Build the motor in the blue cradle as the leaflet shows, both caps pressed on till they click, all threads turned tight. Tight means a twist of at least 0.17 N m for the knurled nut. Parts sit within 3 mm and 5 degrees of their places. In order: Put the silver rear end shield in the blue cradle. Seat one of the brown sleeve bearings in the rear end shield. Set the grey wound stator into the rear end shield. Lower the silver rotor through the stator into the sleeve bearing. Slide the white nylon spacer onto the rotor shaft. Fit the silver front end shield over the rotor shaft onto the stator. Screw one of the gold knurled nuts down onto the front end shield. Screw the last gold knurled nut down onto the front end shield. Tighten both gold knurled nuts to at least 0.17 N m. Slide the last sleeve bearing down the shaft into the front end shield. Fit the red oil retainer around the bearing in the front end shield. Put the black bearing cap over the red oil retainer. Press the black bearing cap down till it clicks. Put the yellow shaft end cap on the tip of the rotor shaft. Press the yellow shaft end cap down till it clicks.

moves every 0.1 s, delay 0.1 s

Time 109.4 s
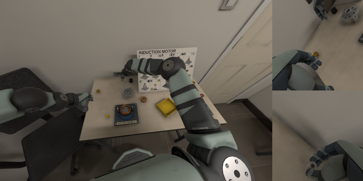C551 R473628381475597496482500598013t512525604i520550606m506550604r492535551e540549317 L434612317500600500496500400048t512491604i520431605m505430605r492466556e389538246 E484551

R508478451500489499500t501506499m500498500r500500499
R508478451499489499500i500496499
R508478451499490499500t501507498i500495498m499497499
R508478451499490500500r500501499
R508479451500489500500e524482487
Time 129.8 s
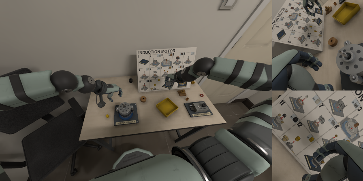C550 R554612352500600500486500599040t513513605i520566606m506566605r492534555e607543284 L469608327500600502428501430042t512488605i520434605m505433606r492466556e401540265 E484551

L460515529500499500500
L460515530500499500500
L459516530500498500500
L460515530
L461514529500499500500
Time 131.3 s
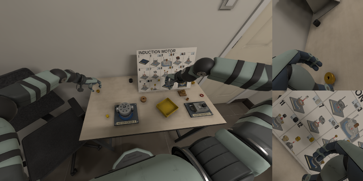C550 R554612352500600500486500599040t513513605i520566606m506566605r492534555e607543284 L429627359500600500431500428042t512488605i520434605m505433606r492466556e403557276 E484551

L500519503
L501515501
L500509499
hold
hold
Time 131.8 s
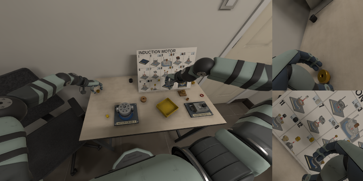C550 R554612352500600500486500599040t513513605i520566606m506566605r492534555e607543284 L429635361500600500431500428042t512488605i520434605m505433606r492466556e404561278 E484551

hold
Lt500498500i500502500m500502500
Lt500495500i500505500m500506500
Lt500495500
Lt500495500i500505500m500506500
Lt500495500i500505500m500506500
Lt500495500i500505500m500506500
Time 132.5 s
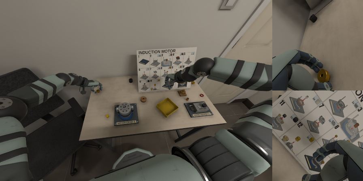C550 R554612352500600500486500599040t513513605i520566606m506566605r492534555e607543284 L429635361500600500431500428030t512483605i520439605m505440606r492466556e404561278 E484551

Lt500495500i500505500m500506500
Lt500494500i500505500m500506500
Lt500497500i500505500m500506500
Lt500498499i500501500m500502499
Lt501493498i500502499m500503498r500500499
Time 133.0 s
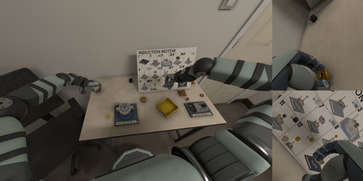C550 R554612352500600500486500599040t513513605i520566606m506566605r492534555e607543284 L429635361500600500431500428020t512479605i520446606m505447607r492466556e404561278 E484551

Lt501487497i500503499m500504498r500500497
Lt501486496i499505498m500506497
hold
Li499506498m499507497r500500498
Lt501488497r500500498
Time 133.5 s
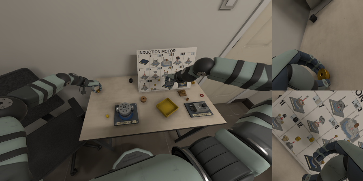C550 R554612352500600500486500599040t513513605i520566606m506566605r492534555e607543284 L429635361500600500431500428018t513477604i520445605m506446605r492466553e404561278 E484551

Lr500500498
L501498498
L506491496500497500500r500500498
L513483494500493500500e496491495
L525479491500488500500
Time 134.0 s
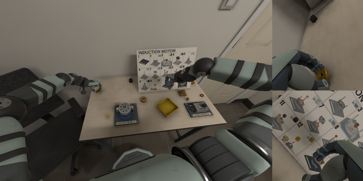C551 R554612352500600500486500599040t513513605i520566606m506566605r492534555e607543284 L431633360500600500433500426018t513477604i520446605m505447605r492466550e403558276 E484551

L535481487500484500500r500499498
L541482485500482500500
L543483484500481500500
L543484484501481500500
L541484483501481500500t500488497r500499499
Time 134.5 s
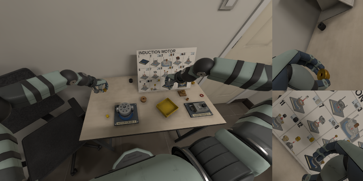C550 R554613352500600500486500599040t513513605i520566606m506566605r492534555e607543284 L450623353501600500458500409018t513477604i520446605m505447605r492465548e405550275 E484551

L540484481500481500500
L539483479500481499500e527485510
L539483477501480499500e532484510
L537483475501480500500e537482509
L535483472500481500500
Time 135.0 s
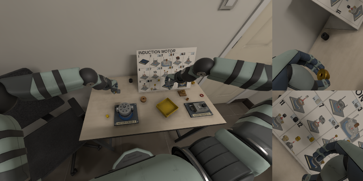C550 R554612352500600500486500599040t513513605i520566606m506566605r492534555e606543284 L471615343501600502492502400018t512477604i520446605m505447605r492464547e420540279 E484551

L533483470500481500500
L531483467501480500500e551471496
L528483465501480499500e556464485
L527483464501480499500e559463476
L525486465500481500500e556470472
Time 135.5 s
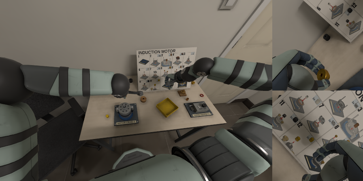C550 R554612352500600500486500599040t513513605i520566606m506566605r492534555e606543284 L487607326501600503526502403018t512477604i520446605m505447605r492464547e446524274 E484551

L521497470500486500500e543486482
L515506478500491500500e526502497
L508507488e511506505
hold
hold
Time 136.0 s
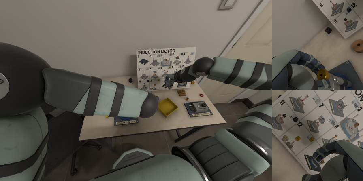C550 R554612352500600500486500599040t513513605i520566606m506566605r492534555e606542285 L495607315500600503543503410018t512477604i520446605m505447605r492464547e459522270 E484551

hold
hold
hold
L499507499500500499500
L499514499
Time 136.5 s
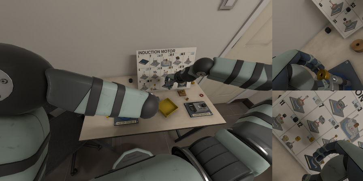C550 R554612352500600500486500599040t513513605i520566606m506566605r492534555e606543285 L496607315500600503543502410018t512477604i520446605m505447605r492464547e459522271 E484551

L499513499499500499500
L499508499e499509508
L499505499e499508507
L499504499e501505504
Le502503502
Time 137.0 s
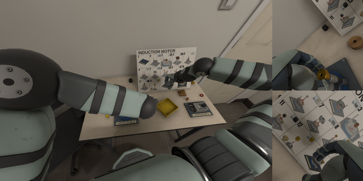C550 R554612352500600500486500599040t513513605i520566606m506566605r492534555e606543284 L496613315501600501543501410018t512477604i520446605m505447605r492464547e459525274 E484551

hold
hold
L499500499500508500500e496496497
L499500499500515500500
L499500499499519500500
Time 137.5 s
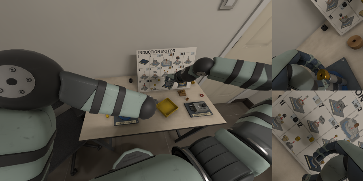C550 R554612352500600500486500599040t513513605i520566606m506566605r492534555e606543285 L495613315501600501536501407018t512477604i520446605m505447605r492464547e456524273 E484551

L499501499499519501500
L499501499499519501500
L500500499499521500500e478498499
L499501498499533500500
L499501498499545500500
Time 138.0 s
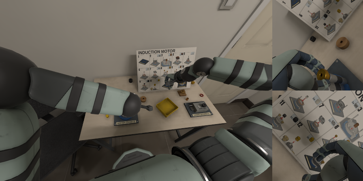C550 R554612352500600500486500599040t513513605i520566606m506566605r492534555e606543285 L496613315500600500499500400018t512477604i520446605m505447605r492464547e443523273 E484551

L499502498499551499500
L499502498499553499500
L500502498500552499500
L500502498500553499500
L499502498500553500500e485521508
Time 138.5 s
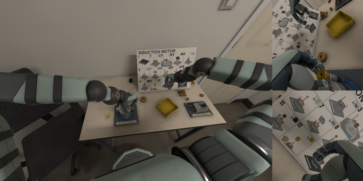C550 R554612352500600500486500599040t513513605i520566606m506566605r492534555e606543284 L496613315500600500421500439018t513477604i520446605m505447605r492464547e418533274 E484551

L499502498499553500500
L499501498499552500500
L499501499499553500500
L499501499499552500500
L499501499499553500500
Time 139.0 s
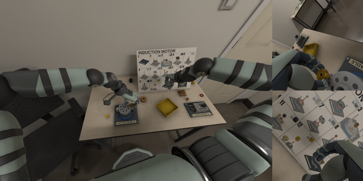C550 R554612352500600500486500599040t513513605i520566606m506566605r492534555e606543284 L496613315500600500404500529018t513477604i520446605m505447605r492464547e427537280 E484551

L499500499500552500500
L499500499500553500500
L499499499500552500500
L499499500500549501500
L499499500500531501500
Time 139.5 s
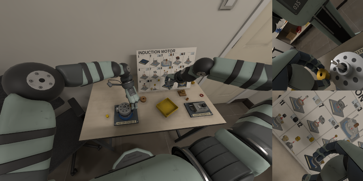C550 R554612352500600500486500599040t513513605i520566606m506566605r492534555e606543284 L496614315501600500467500594018t513477604i520445605m505447605r492464547e454537283 E484551

hold
L498499499500502501500
Li499507498m501507498
hold
L499499499500499500500t501491498i499505499m500505498
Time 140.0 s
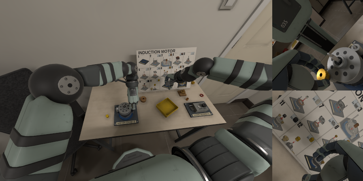C550 R554612352500600500486500599040t513513605i520566606m506566605r492534555e606543284 L496614315500600500486500599018t512477604i520445605m505446606r492464547e457538283 E484551

L499500499500497500500t500497499i500502499m499502499
L499500499500495500500t500501500i500499500m499500500
L499500499500492500500
L499500499500487500500t500501500i500499500m500499500
L500500498500471500500t500501500i500499500
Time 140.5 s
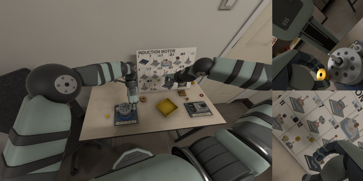C550 R554612352500600500486500599040t513513605i520566606m506566605r492534555e606543284 L496614315501600500477500597021t512478604i520444605m505445606r492464547e454537284 E484551

L500500497500455501500t500503500i500497500m500498499
L499500497500446501500t501504500i500497500m500497499e442501496
L499500497500445500500i500498500
L499500498501445500500t501501500m500497500r500501503
L500499499501445500500t500499500r500502505
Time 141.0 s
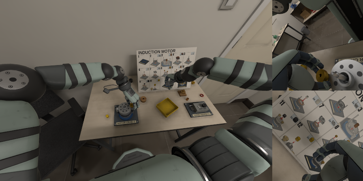C550 R554612352500600500486500599040t513513605i520566606m506566605r492534555e606543284 L496614314500600499412500547028t513482604i520441605m505442605r492464547e427537280 E484551

L500499499500444500500m500499500r500502507e465501486
L500499499500444500500
L499500499501444501500r500500504
L500499499501445501500
L500499500501445500500e525482498
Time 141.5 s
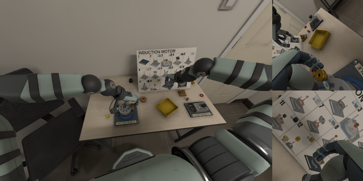C550 R554613352500600500486500599040t513513605i520566606m506566605r492534555e607543284 L496614314499600500413499450028t513481605i520441605m505440605r492466555e419533274 E484551

L500499500501447500500
L500498500501447500500
L500498500501446500500
L500498500501445500500
L500498500501446500500e565499499
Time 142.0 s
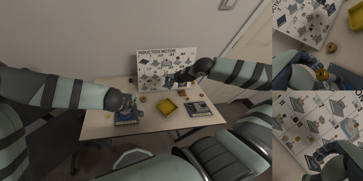C550 R554612352500600500486500599040t513513605i520566606m506566605r492534555e606543284 L496613314500600500491500400028t513481605i520441605m505440605r492466555e447523273 E484551

L499498499501462500500
L499499499501483500500
hold
hold
L499500498500500500500
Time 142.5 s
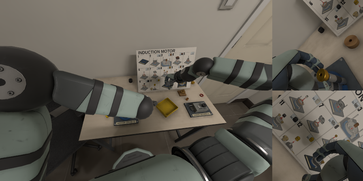C550 R554612352500600500486500599040t513513605i520566606m506566605r492534555e606542285 L496613315500600500534500406028t513481605i520441605m505440605r492466555e458524273 E484551

hold
L500500499
L500500500
hold
hold
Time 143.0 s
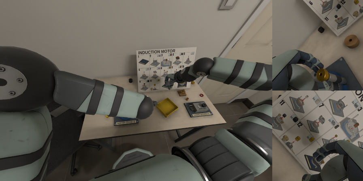C550 R554612352500600500486500599040t513513605i520566606m506566605r492534555e606543285 L496614315500600500534500406028t513481605i520441605m505440605r492466555e458524273 E484551

Lt500499500i500501500m500501500
Lt500495500i500504500m500504500
Lt500495500i500505500m500505500
Lt500495500i500505500m500505500
Lt500501500i500505500m500505500
Lt500496499i499501499m500501499
Lt501491498i499503499m500503499r500500498
Lt501487497i499504499m500504498
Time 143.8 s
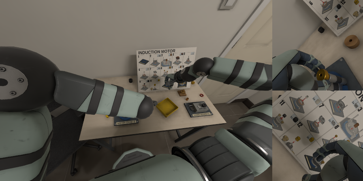C550 R554612352500600500486500599040t513513605i520566606m506566605r492534555e606543284 L496614315500600500534500406020t513478605i520445605m505445605r492466555e458524273 E484551

L499499499500501500500r500500497
L499499499500517500500t501488497i499506499m500506498
L499500499499537500500r500500498
L499501499499548499500i499506498r500500498
L499501498499551499500e433513505
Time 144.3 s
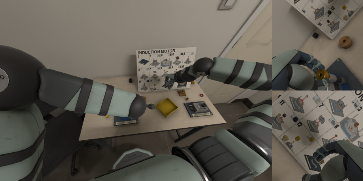C550 R554612352500600500486500599040t513513605i520566606m506566605r492534555e606543285 L496614315500600500501500400018t513476605i520446606m505445605r492466552e444523273 E484551

L499501498499552499500r500500498
L500501498500552499500
L500501498500552499500r500500498
L500501498500552500500
L500501498500552500500
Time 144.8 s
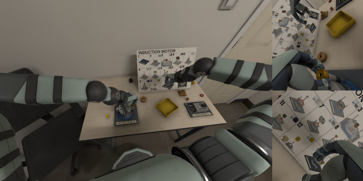C550 R554612352500600500486500599040t513513605i520566606m506566605r492534555e607543284 L496613315500600500421500438018t513476605i520446605m505445605r492466549e418534274 E484551

L500501498500553500500t499488496r500499499
L500501498499553500500e513511514
L500501498499553500500
L500500498499553500500
L501500498500552500500t499488497r500499499
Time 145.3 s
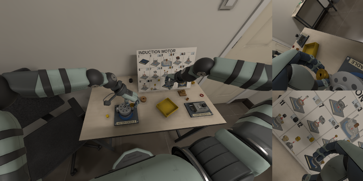C550 R554612352500600500486500599040t513513605i520566606m506566605r492534555e607543284 L496613315500600500404500527018t513477604i520446605m505446605r492465548e426538280 E484551

L501499498500552500500
L501499499500552500500
L501499499500552501500
L501498498500550501500
L501498498500535501500
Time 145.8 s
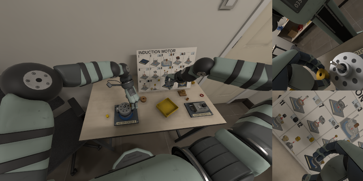C550 R554612352500600500486500599040t513513605i520566606m506566605r492534555e606543284 L496614315501600500464500593018t513477604i520446605m505446605r492464547e453537283 E484551

L501498498500515501500
hold
hold
L500499498500500501500
hold
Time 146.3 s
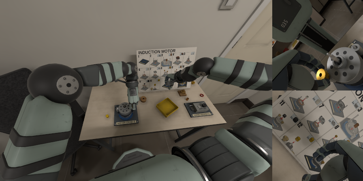C551 R554612352500600500486500599040t513513605i520566606m506566605r492534555e606543284 L496614315501600500485500599018t513477604i520446605m505445605r492464547e458537283 E484551

L500499498500499501500t499493498i500503499m500503499
L500499498500497500500t500499500i500501500m500501500
L500499498500495500500t500501500i500499500m500499500
L500499499500492500500
L500499499500483500500t500500499i500499500m500499500
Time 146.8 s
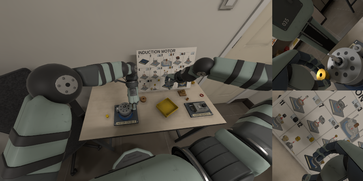C550 R554612352500600500486500599040t513513605i520566606m506566605r492534555e606543284 L496614314500600500480500598021t513479605i520445605m505445605r492464547e456537283 E484551

L500500498500465500500t500501500i500499500m500498500
L499501498500451500500t500503500i500497500m500496500
L498501498500445500500m500497500e439503496
L498500498500445500500
L499500498500445501500m500499500r500501503
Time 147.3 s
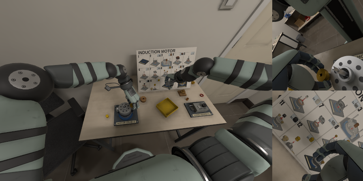C551 R554612352500600500486500599040t513513605i520566606m506566605r492534555e606543284 L496614314500600500419500559027t513481605i520442605m505441605r492464547e430538282 E484551

L500500498501444501500t500499500r500501504e457504486
L500500499501444501500r500501504
L499499500501444500500r500501505
L499499500501444500500r500501504
L500499499501444500500r500500503
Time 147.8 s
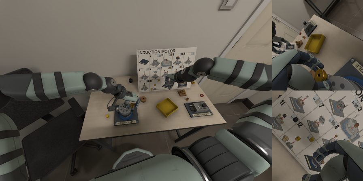C550 R554612352500600500486500599040t513513605i520566606m506566605r492534555e607543284 L496614314500600500407499463027t513481605i520441605m505440605r492466553e417536275 E484551

L500499500501445500500r500500502e531479500
L500498501501446500500
L500498500501447500500
L500498500501446500500
L499498500501444500500e569493499
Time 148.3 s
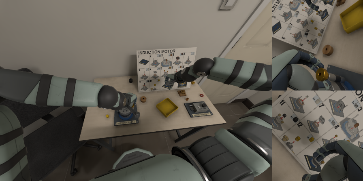C550 R554613352500600500486500599040t513513605i520566606m506566605r492534555e606543284 L496614314500600500478500402027t513481605i520441605m505440605r492466555e442524274 E484551

L499498500501449500500
L499499499501468500500
hold
hold
hold
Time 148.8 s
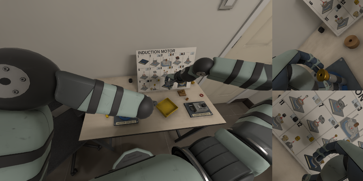C550 R554612352500600500486500599040t513513605i520566606m506566605r492534555e605542285 L496614315500600500535500406027t513481605i520441605m505440605r492466555e457525274 E484551

hold
L501499499
hold
L500499499
L500499499
